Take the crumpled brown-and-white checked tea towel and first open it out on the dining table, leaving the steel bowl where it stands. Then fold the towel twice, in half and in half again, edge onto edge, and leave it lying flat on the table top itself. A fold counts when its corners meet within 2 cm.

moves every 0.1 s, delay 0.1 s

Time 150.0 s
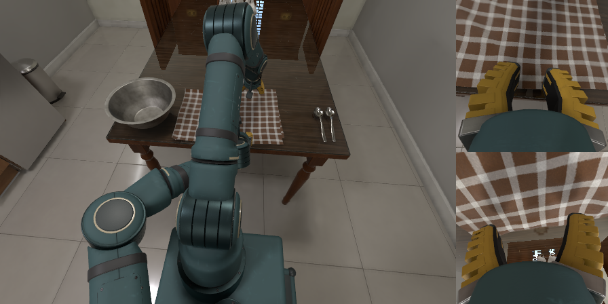C556 R523648435501594534400500504071e498549357 L509648369511557581599499488031e445594275 E415556

R501528500 L501522508e516500506
R501522500 L501518504e513499505
R499512499 L500510501
hold
hold
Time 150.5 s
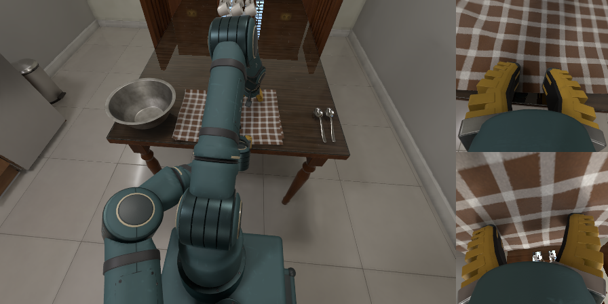C556 R523659435501594534400500504071e500556360 L509657372509557582599499489031e451594277 E415556

hold
hold
hold
R501500500
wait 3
L500502500500500500490
L500502500500500500490
L500502500499500500490
hold
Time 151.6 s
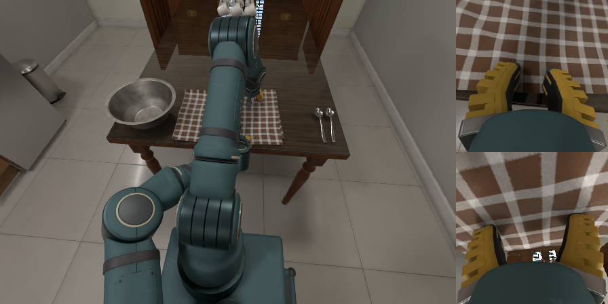C556 R523659435501594534400500504071e500556360 L509657372509557582599500489031e451594277 E415556

L501502500500500500490
L501502500500500500490
L500502499500500500490
hold
L500502500499500500490
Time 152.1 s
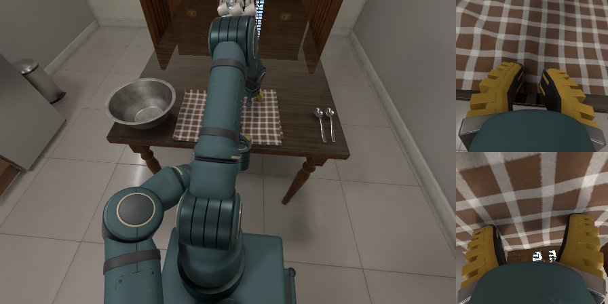C556 R523659435501594534400500504071e500556360 L509657372509557582599500489020e451594277 E415556

L501502500499500500492
L501502500500500500495
hold
hold
hold
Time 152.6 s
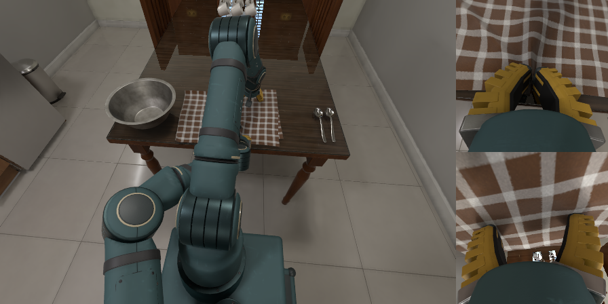C556 R523659435501594534400500504071e500556360 L509657372509557582599500489004e451594277 E415556

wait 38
L500500500
hold
hold
hold
L500501500500500500503
hold
L500500500500500500495
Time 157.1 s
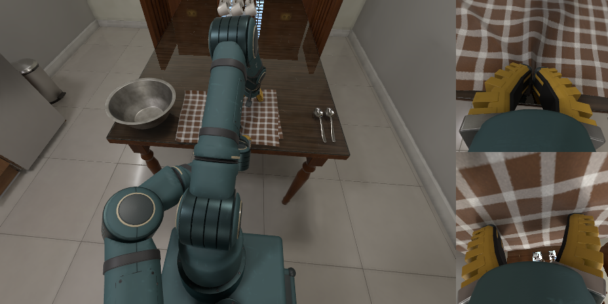C556 R523659435501594534400500504071e500556360 L509657372509557582599500489004e451594277 E415556

hold
hold
hold
hold
hold
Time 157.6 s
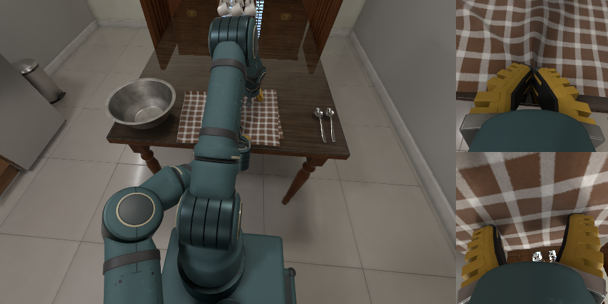C556 R523659435501594534400500504071e500556360 L509657372509557582599500489000e451594277 E415556

hold
Le499504500
Le495511499
L500501500e492516497
Re500501501 L501499502e495517498
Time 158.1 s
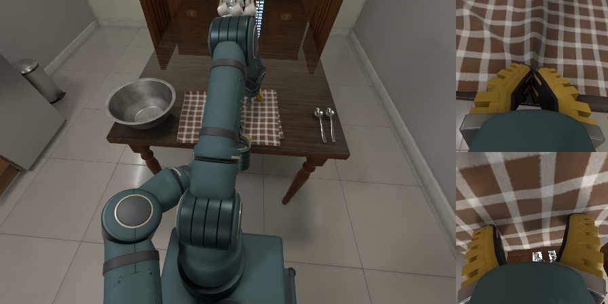C556 R523659435501594534400500504071e500556360 L509657372509557582599500489000e450596277 E415556

L502496505e501513501
L504493510500499500500e507503502
L505496515e514505505
L506500515500499500500e514509504
hold
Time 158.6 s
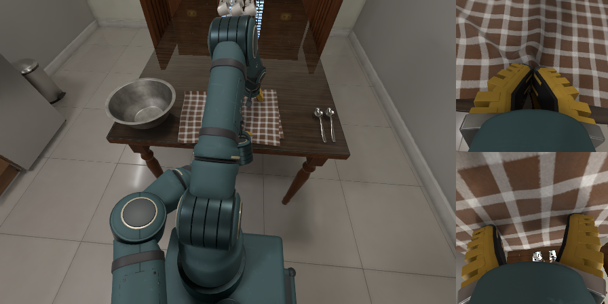C556 R523658435501594534400500504071e500555360 L511655378508557582600500491000e453602278 E415556

L501500502
hold
hold
hold
hold
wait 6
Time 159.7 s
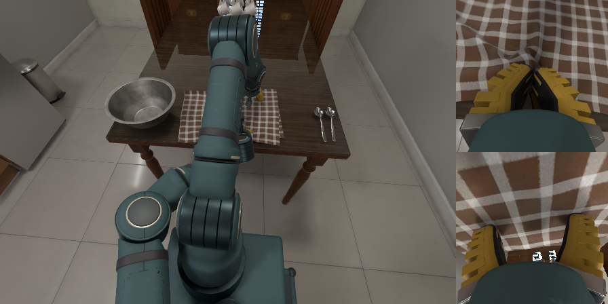C556 R523658435501594534400500504071e500555360 L511654378508557582600500491000e454602278 E415556

hold
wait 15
Le499505499
Le497511498
Le497515498
L500502501
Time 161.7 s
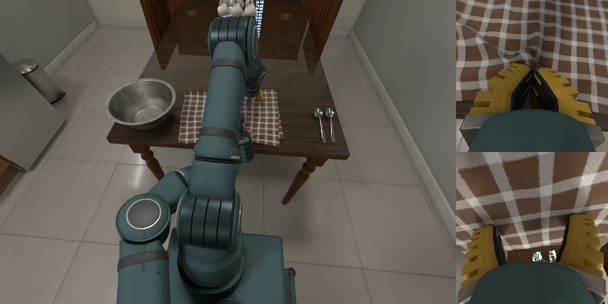C556 R523659435501594534400500504071e500556360 L511655378508557582600500491000e453605278 E415556

L500501505
L501502507
hold
hold
hold
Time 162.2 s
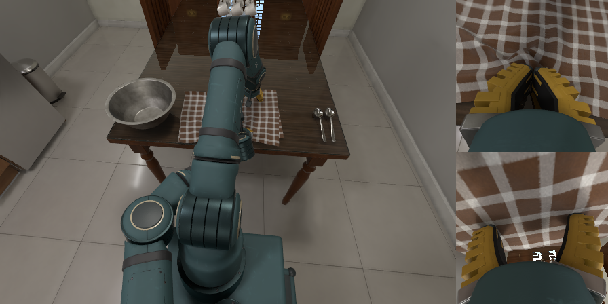C556 R523659435501594534400500504071e500556360 L512656380508557582600500491000e455607278 E415556

hold
hold
L500503500
L500506500e502498501
hold
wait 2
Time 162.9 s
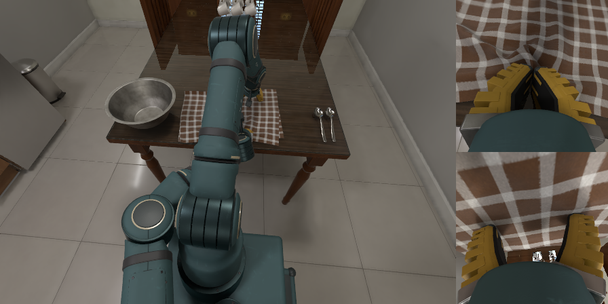C556 R523658435501594534400500504071e500555360 L512656380508557582600500491000e455606278 E415556

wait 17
L500495501500502500500
L500489502500504500500e498486500
L500491506499506500500e500489500
L500499509499506500500e503499500
L500509506e503510500
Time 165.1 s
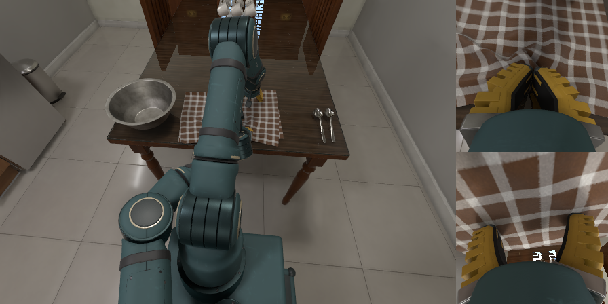C556 R523659435501594534400500504071e500556360 L512654381512557581599500486000e455604278 E415556

L500510503501501500500e501514499
L501508500
L500503500
hold
L500500500
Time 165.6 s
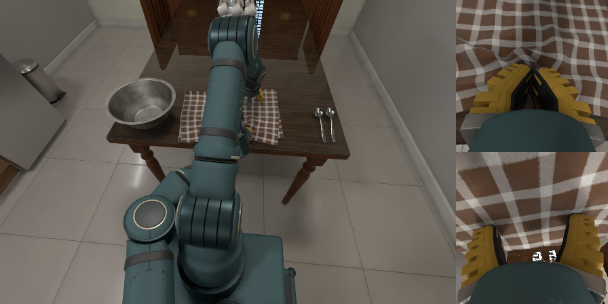C556 R523659435501594534400500504071e500556360 L512657383514557581598500482000e456607278 E415556

hold
hold
L500502500
R500501500 L500504500
hold
hold
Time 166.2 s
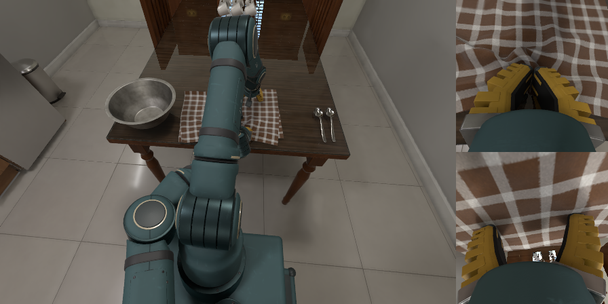C556 R523659435501594534400500504071e500556360 L512657383514557581598500483000e456607278 E415556

hold
R500502500
R500503500
hold
R500502501
R500502504
R500502508
R501502511
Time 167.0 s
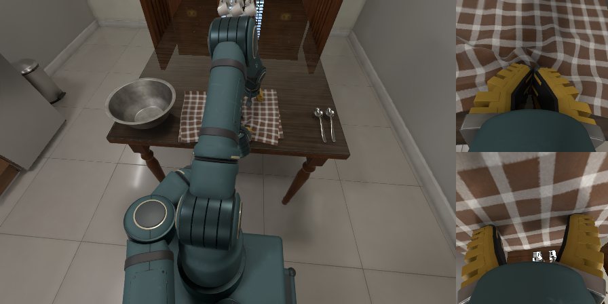C556 R523659436501594534400500504071e500557361 L512657383514557581598500483000e456607278 E415556

R501502513
R500502514
R500502515
R500501515
R500501514
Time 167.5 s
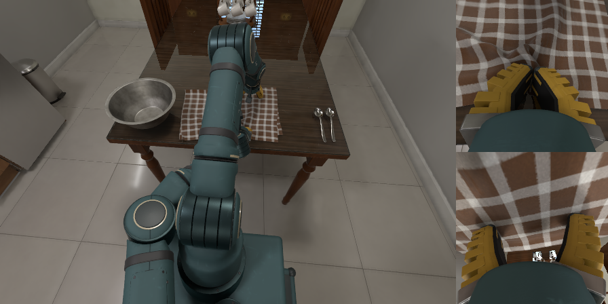C556 R524659441501594534400500504071e499561363 L512657383514557581598500483000e456607278 E415556

R500501510
hold
hold
hold
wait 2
R499501501500500496500
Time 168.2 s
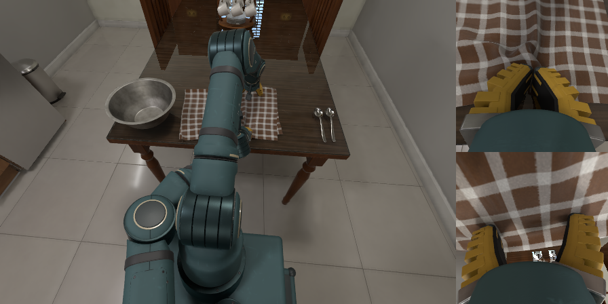C556 R524659445501594534400500504071e499564364 L512657383514557581598500483000e456607278 E415556

R499500501499500492500
hold
R500503501500500497500
R501504503
R500501500500500500500 L500501501500500500500
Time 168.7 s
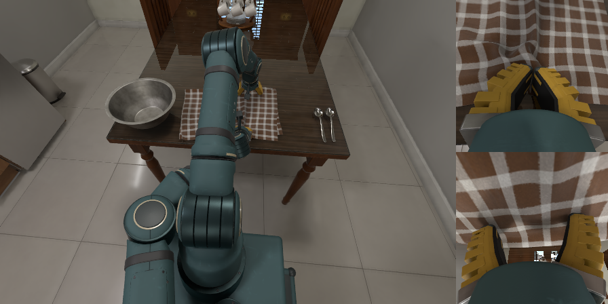C556 R524658445508594534400507504072e495564365 L512657383514557581598500483000e456607278 E415556

hold
R500501500
L500501500
L500501500
hold
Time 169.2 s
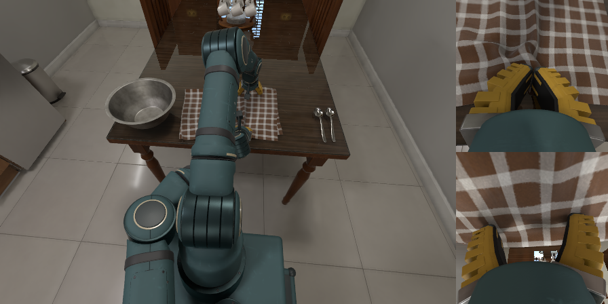C556 R524658445507594533400507504071e495564364 L512656383514557581598500483000e456607278 E415556

R500502500 L500503500
R500503500 L500505500
hold
hold
hold
R500503502
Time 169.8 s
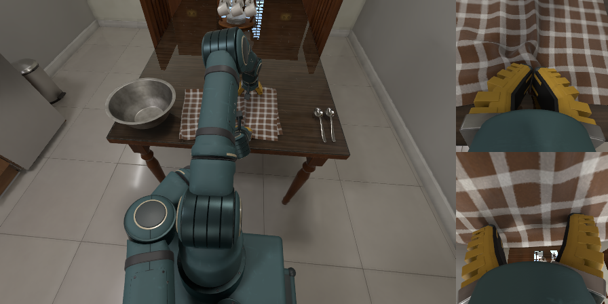C556 R524658445507594534400506504071e495564364 L512657383514556581598500482000e456607278 E415556

R501503503
R501503505
R501503507
R501503509
R501502510
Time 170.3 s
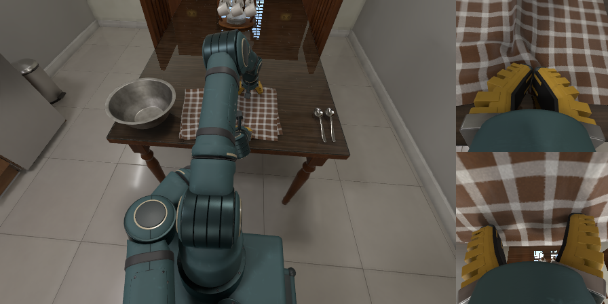C556 R524658448507594533400506503072e496566365 L512657384514556581598500483000e456607278 E415556

R501502510
R500503510
R500503509
R500502508
R501502506
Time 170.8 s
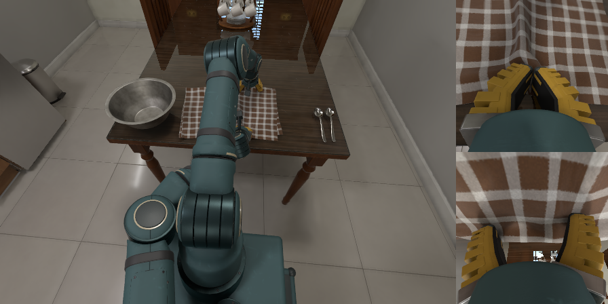C556 R524658452507594533400506503072e496570367 L512657384514556581598500483000e456607278 E415556

hold
hold
hold
R500486498500500500497
R502471491500500500490
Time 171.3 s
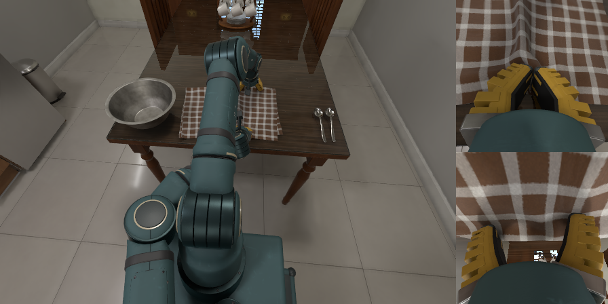C556 R524656452507594533400506503071e496569366 L512657383514556581598500483000e456607278 E415556

R507470475
R512482458500501501500
R515493450500501502488
R514498451
R509500469499499501500
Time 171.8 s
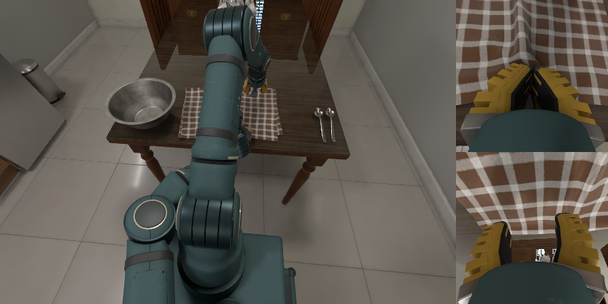C556 R529647434506594534400505505053e498551358 L512657383514556581598500483000e456607278 E415556

Re498496498
R501502500499500501489
R504502486e498494496
R512500464e506482486
R511499464500500501500e505482486
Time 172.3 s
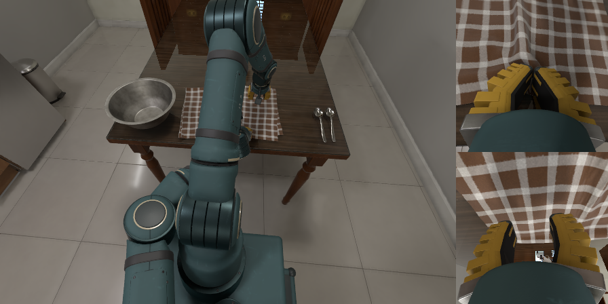C556 R532648423505594533400504504043e499545354 L512657383514556581598500483000e456607278 E415556

R505500484e499494495
R501502499500500500500e493501502
R503501491500500500490e497497498
R509500470500500501500e505487489
R512500463e506486487
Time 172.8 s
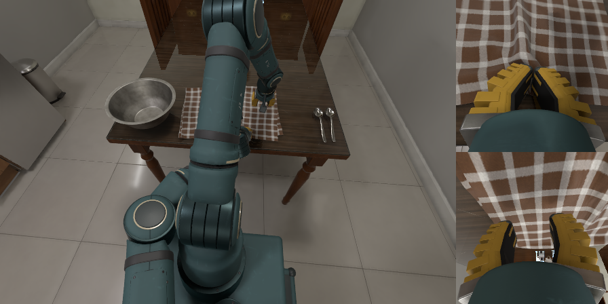C556 R536647411504594534400503504043e500539348 L512657383514556581598500483000e456607278 E415556

R507500478e499493494
Re493500501
R500501498499500500488
R506500481500500501500e501495495
R512501462500500502495e506489489
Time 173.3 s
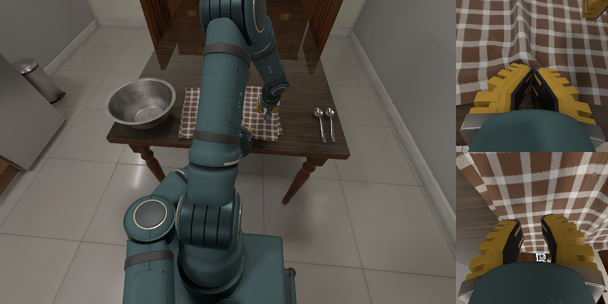C556 R539647402503594534400502504025e500536346 L512657383514556581598500483000e456607278 E415556

R513508460e508495493
R510518472e506505503
R505526485e504514512
R501527496500500500500e502518516
R500520499
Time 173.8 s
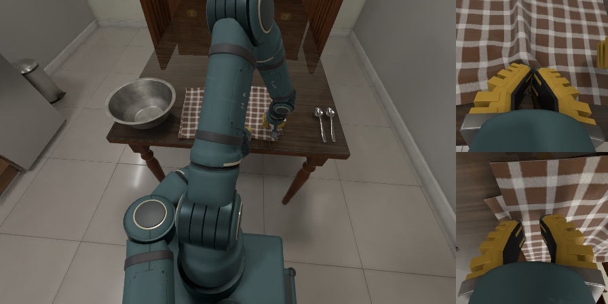C556 R543656389502594534400500504022e502539349 L512657383514556581598500483000e456607278 E415556

hold
R500502500500500500497
hold
hold
hold
hold
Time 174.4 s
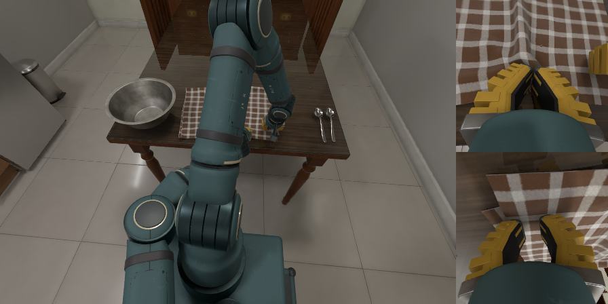C556 R543658389502594535400501504021e503541350 L512657383514556581598500483000e456607278 E415556

hold
hold
L500501501500500500500
hold
hold
L500501500
L500500500
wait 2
L500501501
L500501501500500500514
L501503500
L501504499499500500500e500507500
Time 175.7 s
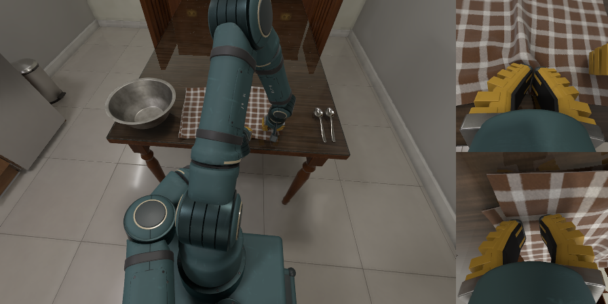C556 R543658389502594534400501504021e503540349 L512656383514556581598500483000e456607278 E415556

L501504500
L500504500
hold
L500504500500500500513
hold
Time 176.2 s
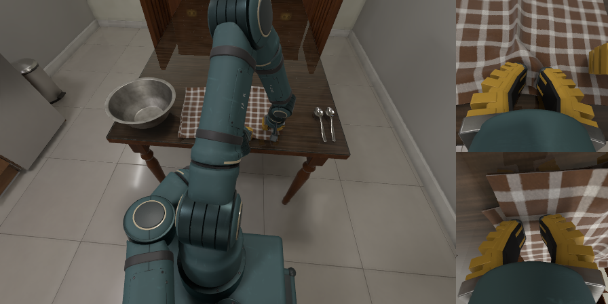C556 R543657389502594535400501504021e502540349 L512656383515557581598500482022e456608278 E415556

hold
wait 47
L500504500499500500513
hold
hold
hold
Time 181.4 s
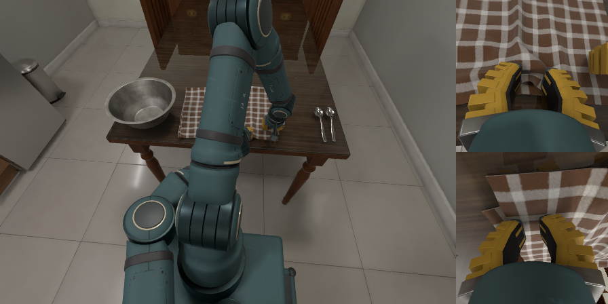C556 R543657389502594535400501504021e502540349 L512656383515557581598500482028e456608278 E415556

hold
L500504501500500500497
hold
hold
L500504500499500500496
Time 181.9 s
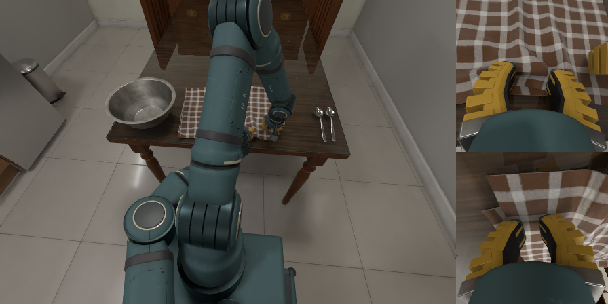C556 R543657389502594535400501504021e503540349 L512656383515556581598500482041e456608278 E415556

hold
L500504500500500500513
hold
hold
hold
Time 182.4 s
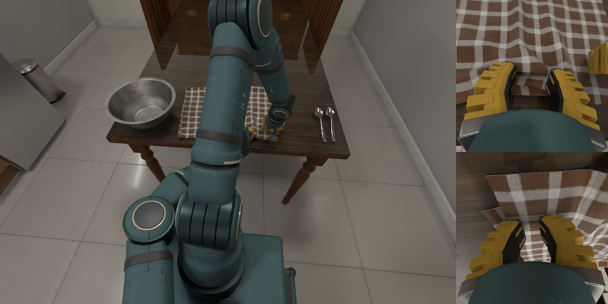C556 R543657389502594535400501504021e503540349 L512656383515556581598500482040e455608278 E415556

hold
hold
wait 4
R501502501
R503502502
R506502502
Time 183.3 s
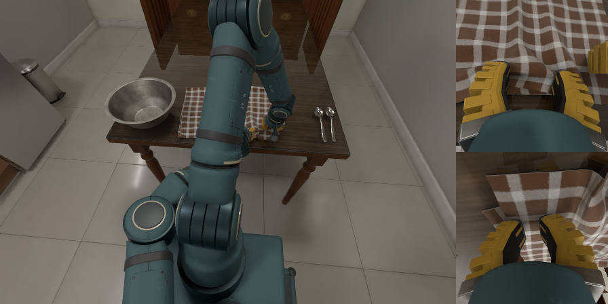C556 R543657389502594535400501504021e503540349 L512656383515556581598500482053e455608278 E415556

R509502503
R510501503
R511501504
R511501504
R509501503
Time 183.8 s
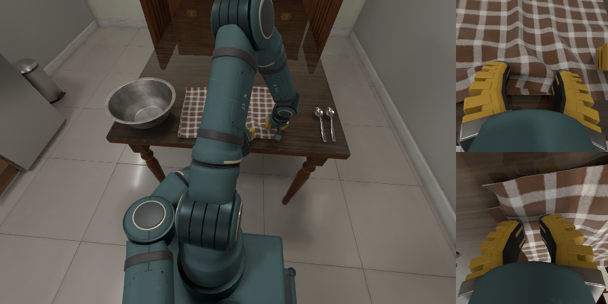C556 R547657390502594534400500504021e504542350 L512656383515556581598500482053e455608278 E415556

R506502502
hold
hold
hold
L499493499499499501500
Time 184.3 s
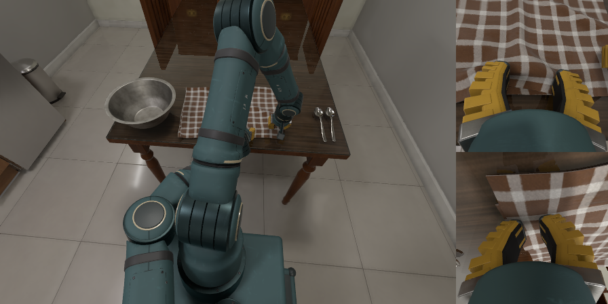C556 R549657391502594534400500504020e505543351 L512656383515556581598500482053e456608278 E415556

L496483498499498501506e496477500
R501501500 L486477497500495500500e492467500
Re502501501 L476479496500491500511e490465498
L472486496499490500500e492471498
L475490497499491500500e494476497
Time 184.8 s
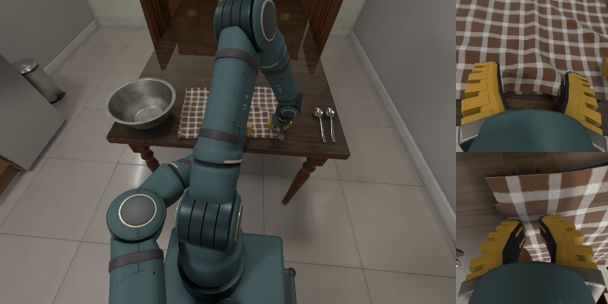C556 R550658391502594534400501504020e505543351 L503648381505557582600500493067e452594277 E415556

L486496498499495500500
L495498500
hold
hold
R500487501
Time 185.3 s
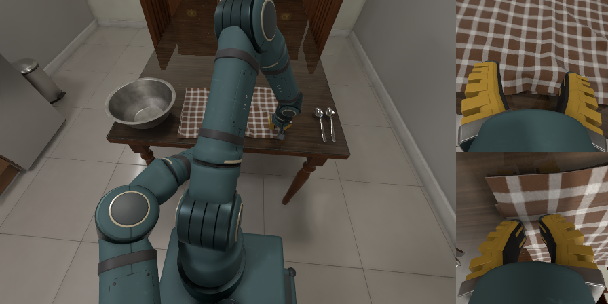C556 R550658391502594534400501504020e505543351 L499646381502558582600500498067e451591277 E415556

R498473503500500500508
R488469513 L500500499
R478477525501500500515
R472488535
R468496539502500501517
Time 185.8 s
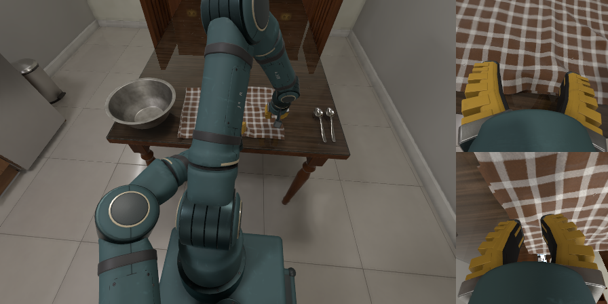C556 R542646400502594535400501504038e498537347 L500646381502558582600500498067e451591277 E415556

R467501539
R466501540502500500505
R467501539
R467501539502500500505
R466501539502500500500
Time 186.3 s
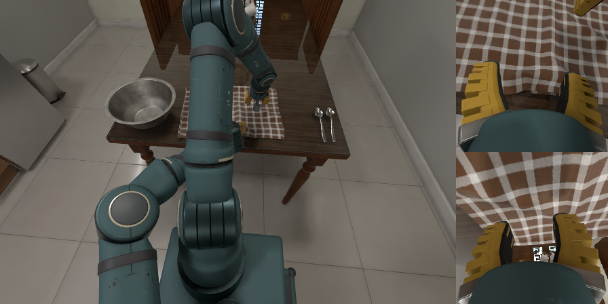C556 R525646421501593538400500504056e489543353 L500646381502558582600500498067e451591277 E415556

R467501539502500500505
R466501540502500500500
R468501538502500500504
R472500533502500500500
R477500527502500500500
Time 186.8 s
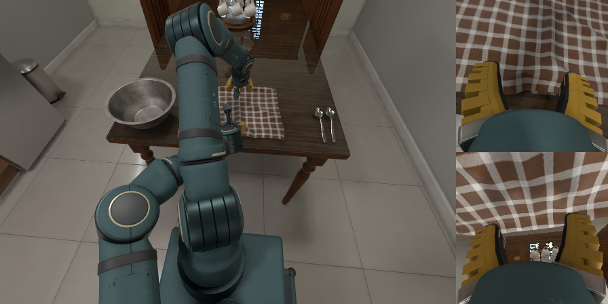C556 R508647441502591540400500504067e478553359 L500646381502558582600500498067e451591277 E415556

R487500516
hold
R500500500
hold
hold
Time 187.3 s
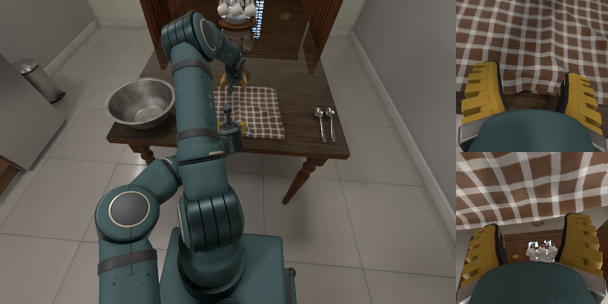C556 R504647446502591542400500504068e476556360 L499646381502558582600500498067e451591277 E415556

Le497508500
Le493519499
Le492523499
Re500501500 Le494524498
R499502501 L501502502e498520499
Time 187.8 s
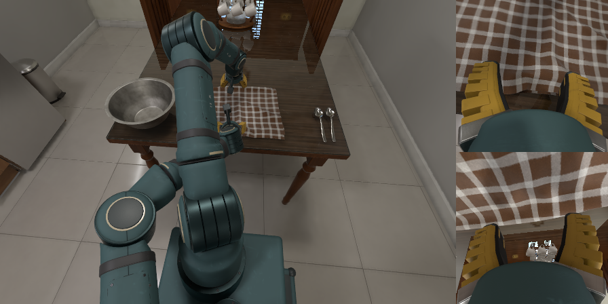C556 R505647446502591542400500504068e476556360 L500646381502558582600500498067e448597276 E415556

R498509503500499500500 L503509507e509510503
R497517506e499514507 L505516511e517504506
R498519506500499500500e499516507 L505518511e516507506
R498521503500499500500e500516506 L504519507e512516503
R498517502 L502516504e507515500
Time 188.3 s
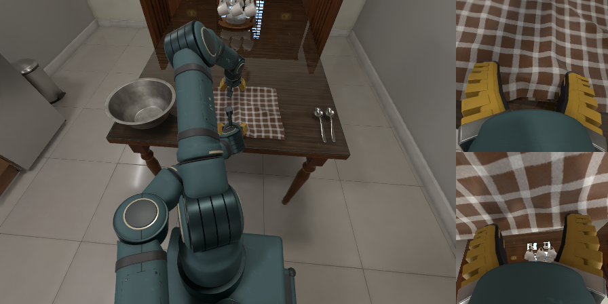C556 R503655448501591542400500503068e476562363 L501654385502558582600500498067e454605278 E415556

R499516501 L501515502
L500508501
R501503500500500500497
R500502500500500500508 L500502500500499500500
hold
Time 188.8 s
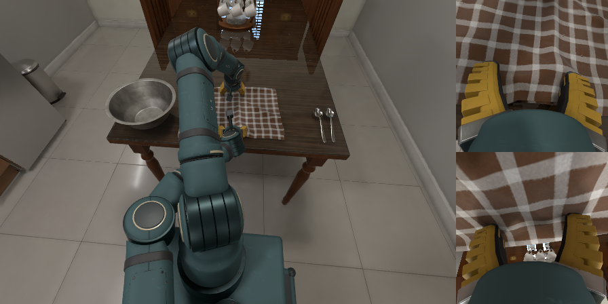C556 R503659448501591542400500502067e476565364 L502658386502557582600500498067e455608278 E415556

hold
R500502500500500500510
R500502500500500500490
R500501500500500500491
hold
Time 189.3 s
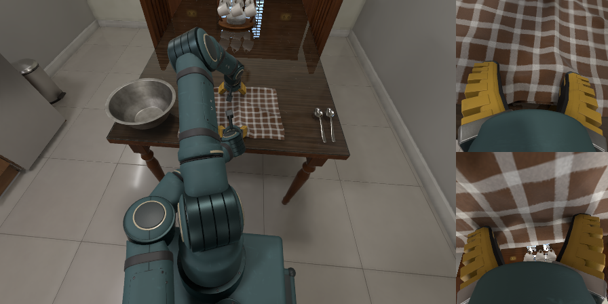C556 R503659448501591542400500502077e476565364 L502658386501557582600500498067e455608278 E415556

hold
R500501500
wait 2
R500502501500500500490 L500502500500500500490
R500502501500500500490 L500502500500500500490
R500502500500500500490 L500502500500500500490
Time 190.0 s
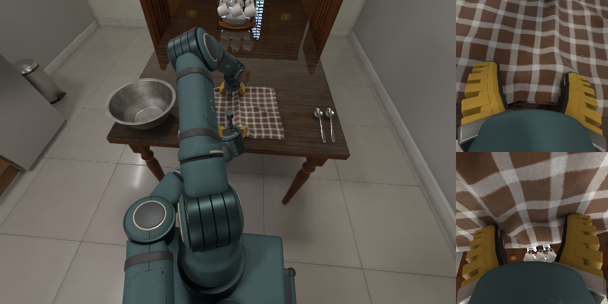C556 R503659448501591542400500502068e476565364 L502658386501557582600500498067e455608278 E415556

hold
R500504500500500500490
R500504500500500500490 L499503501499500500490
R500504500499500500490 L500503501499500500490
L500504500499500500490
